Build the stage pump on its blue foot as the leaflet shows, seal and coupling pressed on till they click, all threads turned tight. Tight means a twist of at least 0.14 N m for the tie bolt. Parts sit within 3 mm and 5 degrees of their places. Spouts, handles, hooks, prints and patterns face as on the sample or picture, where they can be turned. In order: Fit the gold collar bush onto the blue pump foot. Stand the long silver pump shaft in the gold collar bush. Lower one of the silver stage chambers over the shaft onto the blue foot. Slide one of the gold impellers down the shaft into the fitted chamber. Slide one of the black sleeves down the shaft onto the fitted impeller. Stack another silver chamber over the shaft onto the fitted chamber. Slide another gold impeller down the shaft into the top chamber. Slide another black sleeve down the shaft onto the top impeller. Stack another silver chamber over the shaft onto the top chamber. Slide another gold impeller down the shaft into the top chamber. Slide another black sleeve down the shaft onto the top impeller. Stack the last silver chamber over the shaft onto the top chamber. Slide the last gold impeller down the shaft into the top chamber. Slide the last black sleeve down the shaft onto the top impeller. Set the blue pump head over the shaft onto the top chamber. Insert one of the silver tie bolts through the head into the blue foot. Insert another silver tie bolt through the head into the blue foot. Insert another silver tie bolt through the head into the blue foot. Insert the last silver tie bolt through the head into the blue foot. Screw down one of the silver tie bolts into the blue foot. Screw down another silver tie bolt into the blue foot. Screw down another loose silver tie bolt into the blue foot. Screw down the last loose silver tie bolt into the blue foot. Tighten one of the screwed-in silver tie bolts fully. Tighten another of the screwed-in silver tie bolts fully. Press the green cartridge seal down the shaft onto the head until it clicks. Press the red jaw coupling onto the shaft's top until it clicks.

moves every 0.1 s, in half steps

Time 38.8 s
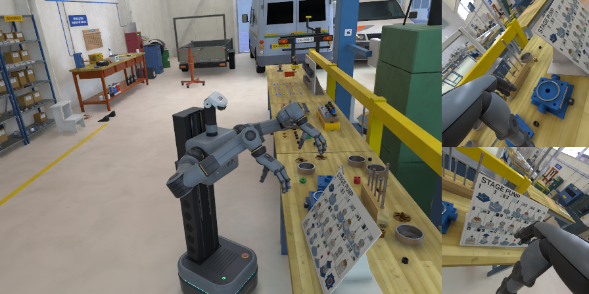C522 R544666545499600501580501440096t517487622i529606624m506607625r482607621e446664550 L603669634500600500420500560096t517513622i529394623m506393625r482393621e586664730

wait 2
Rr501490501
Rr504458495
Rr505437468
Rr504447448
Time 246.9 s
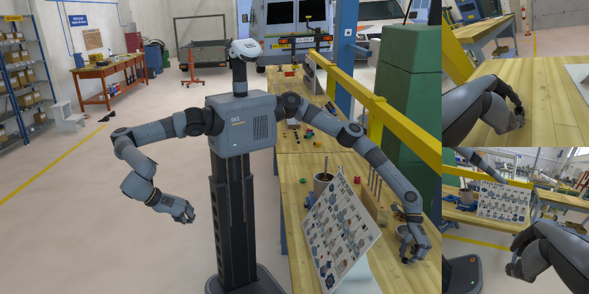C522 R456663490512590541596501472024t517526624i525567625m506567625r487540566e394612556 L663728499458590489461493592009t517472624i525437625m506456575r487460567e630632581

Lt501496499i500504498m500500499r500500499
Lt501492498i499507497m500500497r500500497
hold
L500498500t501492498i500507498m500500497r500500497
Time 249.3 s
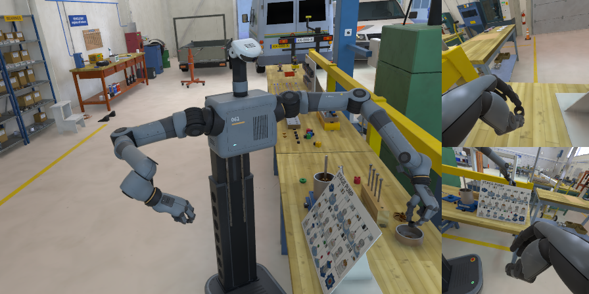C522 R456663490512590541596501472024t517526624i525567625m506567625r487540566e394612556 L663684499458590489462494592007t516471623i525438625m506456564r487458556e642597597

L499388499
L500398500
L499414501
L500438500
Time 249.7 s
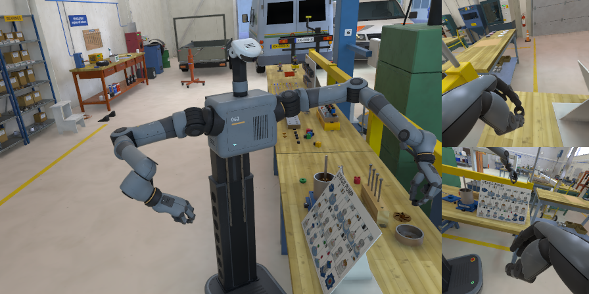C522 R456663490512590541596501472024t517526624i525567625m506567625r487540566e394612556 L663662499458590489462493592007t516471623i525438625m506456564r487458556e641588604

L500462500
L500484500
hold
hold
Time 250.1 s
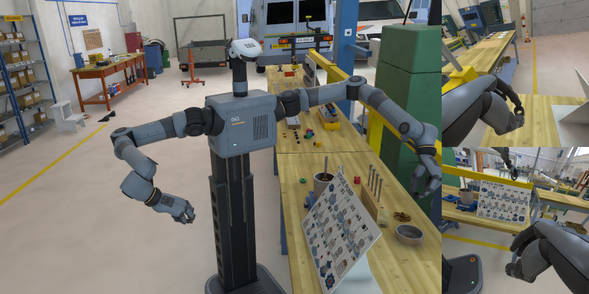C522 R456663490512590541596501472024t517526624i525567625m506567625r487540566e394612556 L663657499458590489462493592007t516470623i525438625m506456564r487458556e641586605

B498500503
B493500513
B485500529
R501498504 L501496507500498500500 B477499545
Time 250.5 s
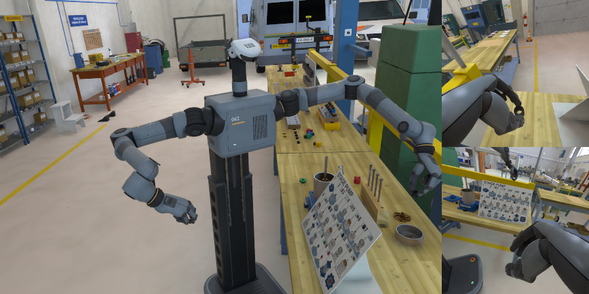C522 R459664490510590542597501475024t517526624i525567625m506567625r487540566e395612555 L665657506458590488459493591007t516470623i525438625m506456564r487458556e640587612

B470498558
L502496511 B465498566
B462497570
B460497573
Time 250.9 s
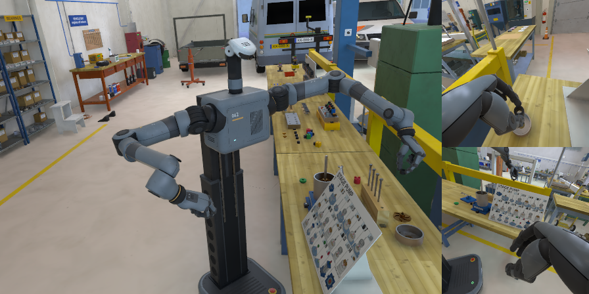C522 R475663496502590543600501494024t517526624i525567625m506567625r487540566e399612547 L675657551461590480442493581007t516470623i525438625m506456564r487458556e629586649

R498500497 B460497573
R499500498 L497500499 B462498568
B467498561
L499500498 B472498552
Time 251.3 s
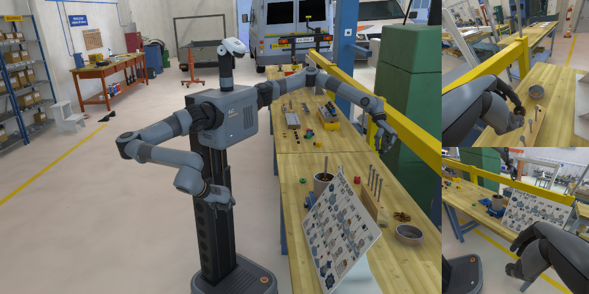C522 R489663506493590542599501515024t517526624i525567625m506567625r487540566e406612539 L674657601466590472426493567007t516470623i525438625m506456564r487458556e609586687

R500502496 B478499540
L502502493 B485499524
L502500491 B494500509
R498502494 L501500489
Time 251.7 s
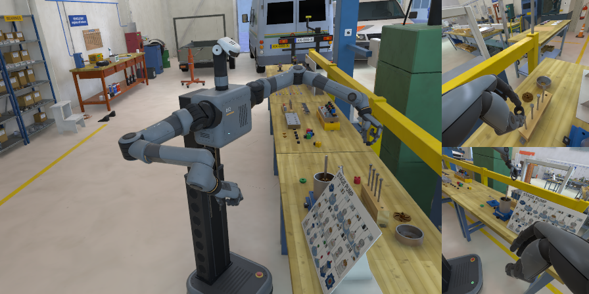C522 R495663510490591541597501523024t517526624i525567625m506567625r487540566e409612536 L670657621469590469421493561007t516470623i525438625m506456564r487458556e598586701

hold
hold
hold
hold
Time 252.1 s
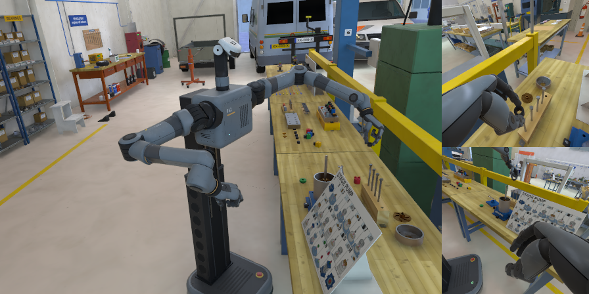C522 R495663509490590542597501523024t517526624i525567625m506567625r487540566e408613537 L671657618468590470421493561007t516470623i525438625m506456564r487458556e599586700

hold
hold
R501502498
hold
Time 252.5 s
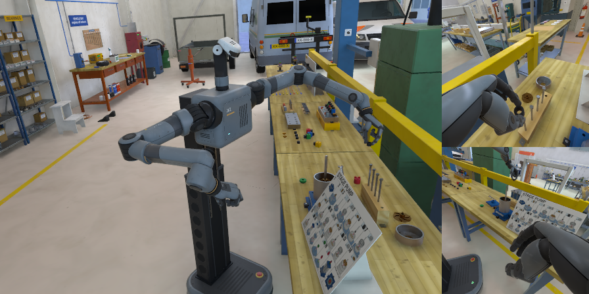C522 R495663510490590542597501523024t517526624i525567625m506567625r487540566e409613537 L671657619469590470421493561007t516470623i525438625m506456564r487458556e599586701

hold
L492498500500504500500
L482498495500508500500
L465496487500516500500
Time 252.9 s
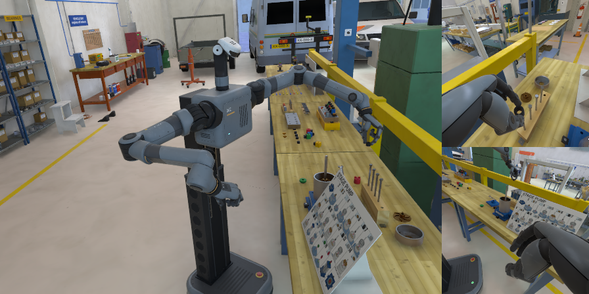C522 R495663510490590541597501523024t517526624i525567625m506567625r487540566e409613537 L669657619468590471423493563007t516470623i525438625m506456564r487458556e599586701

L449496481500524500500
L433494477500530500500
L426492473500534500500
L421492470498536501500t502493498m500499499r500499500
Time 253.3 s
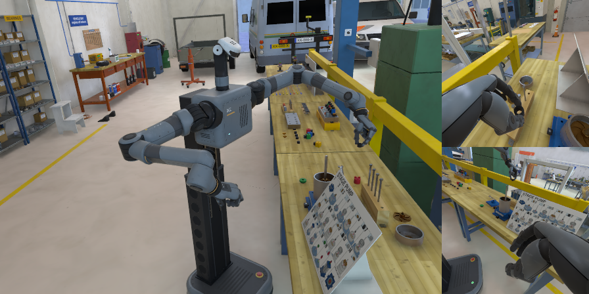C522 R495663510490590542597501523024t517526624i525567625m506567625r487540566e409613537 L655656614463590478437493578007t516470623i525438625m506456564r487458556e597586703

L421494468498538501500
L422494466501538502500
L423492463501536502500e505492488
L422492466500536500500
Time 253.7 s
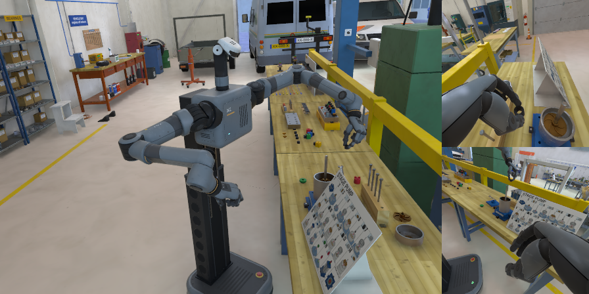C522 R495663510490590541597501523024t517526624i525567625m506567625r487540566e409613537 L638654607458590489461493592007t517471623i525438625m506455563r486457556e598585702

L422494468500536500500
L434502471501530502500
L448508477501524502500
L467512486500516500500
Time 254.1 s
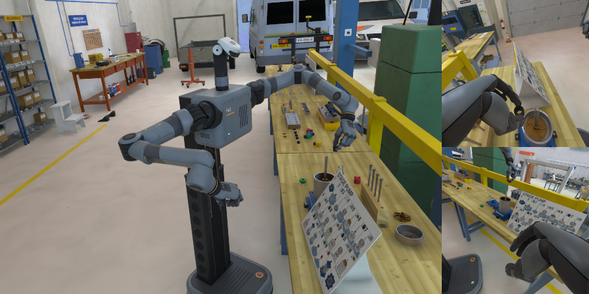C522 R495663510490590542597501523024t517526624i525567625m506567625r487540566e409613537 L624654601457590499483493598007t517471623i525438625m506455563r486457556e599586699

L483512492500508500500
L493508498
hold
hold
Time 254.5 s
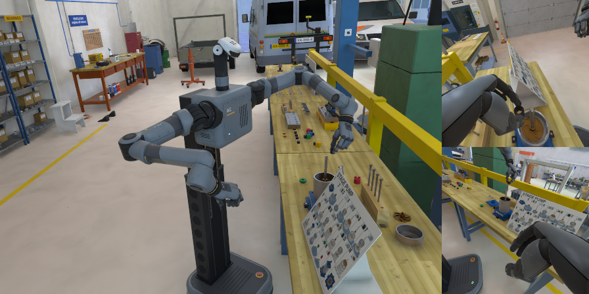C522 R495663510490590542597501523024t517526624i525567625m506567625r487540566e409613537 L622656600457590501486493599007t517471623i525438625m506455563r486457556e600586699

L500500500
hold
L496500499
L489500497
L478502496502500499500
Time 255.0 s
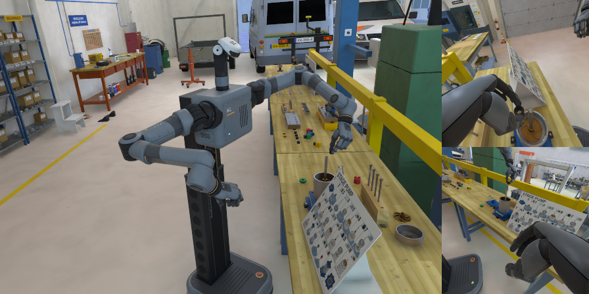C522 R495663510490590542597501523024t517526624i525567625m506567625r487540566e409613537 L620656600457590501486493599007t517471623i525438625m506455563r486457556e600586699

L469504494504500501500
L469506494
L478508494
L489510497
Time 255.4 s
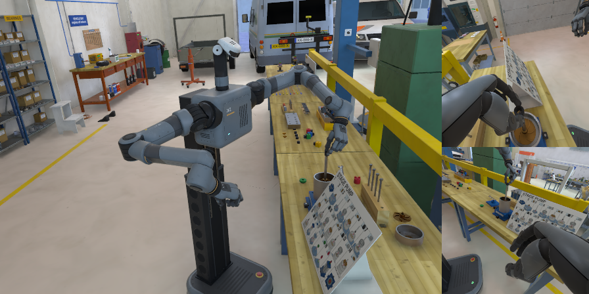C522 R495663510490590542597500523024t517526624i525567625m506567625r487540566e409613537 L614658599456590503486491599007t517471623i525438625m506455563r486457556e600586699

L496512499
L500510500
L501506502
hold
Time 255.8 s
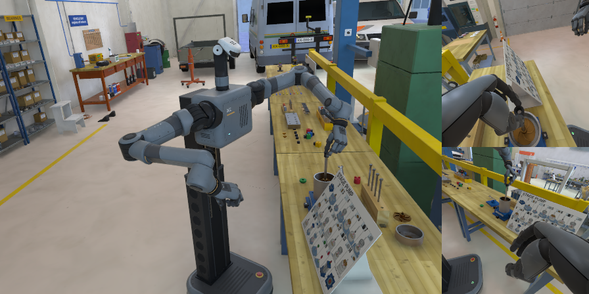C522 R495663510490590542597501523024t517526624i525567625m506567625r487540566e409613537 L614660599456590502486491599007t517471623i525438625m506455563r486457556e600587699

L500502500
hold
L500500500
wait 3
L501498502
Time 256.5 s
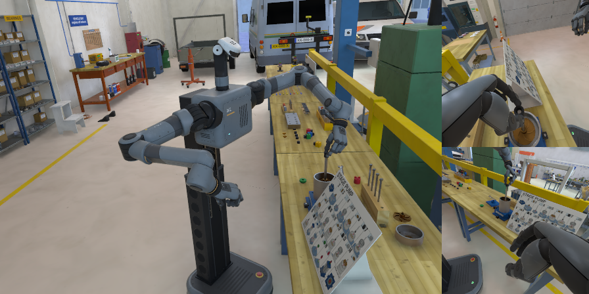C522 R495663510490590542597501523024t517526624i525567625m506567625r487540566e409613537 L614660599456590502486491599007t517471623i525438625m506455563r486457556e600587699

hold
hold
hold
L500512500
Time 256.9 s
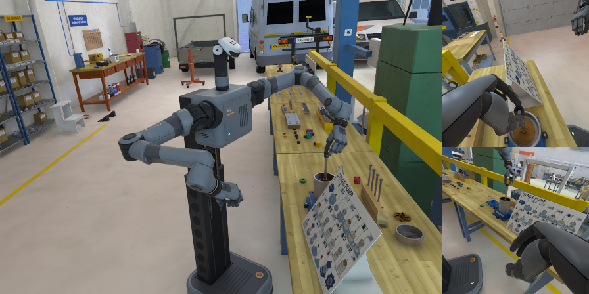C522 R495663510490590542597501523024t517526624i525567625m506567625r487540566e409613537 L614660599456590502486491599007t517471623i525438625m506455563r486457556e600587699

L500526500502500499500
L498550501
L498568501e512518482
L501580502
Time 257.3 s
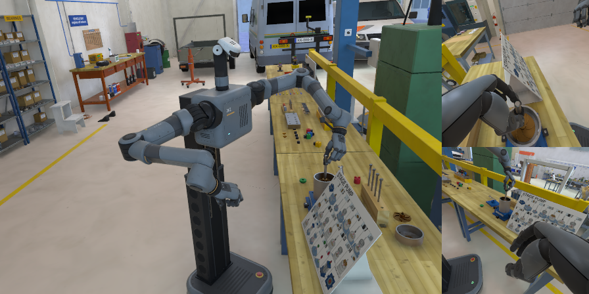C522 R495663510490590541597501523024t517526624i525567625m506567625r487540566e409613537 L614671599456590503487490599007t517471623i525438625m506455563r486457556e601590697

L502580499
L498574501
L498560501
L501542502
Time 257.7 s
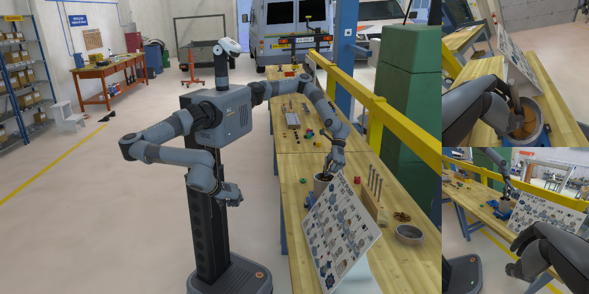C522 R495663510490590542597501523024t517526624i525567625m506567625r487540566e409613537 L614686599456590503487490599007t517470623i525438625m506455563r486457556e604597693

L500526500
L500514500
L498508501
hold
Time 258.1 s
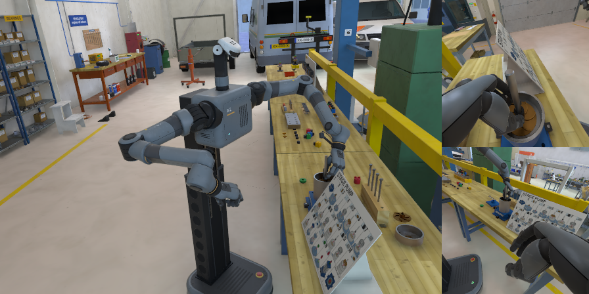C522 R495663510490590542597501523024t517526624i525567625m506567625r487540566e409613537 L614689599456590503486490599007t517470623i525438625m506455563r486457556e604599692

hold
Lt502495499i500505499
Lt501498500i500502500
Lt500501500i500499500
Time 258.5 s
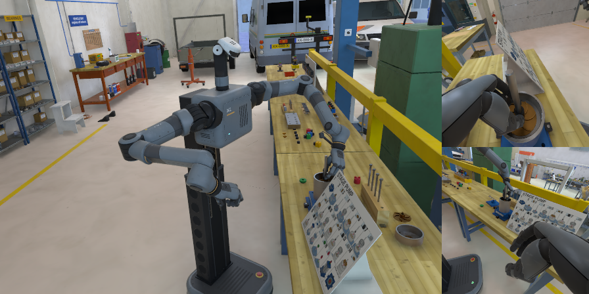C522 R495663510490590542597501523024t517526624i525567625m506567625r487540566e409613537 L614689599457590503486490599008t517471623i525437625m506455563r486457556e604599692

Lt500501500
Lt500502500i500498500
Lt500502500i500498500
Lt500503500i500497500
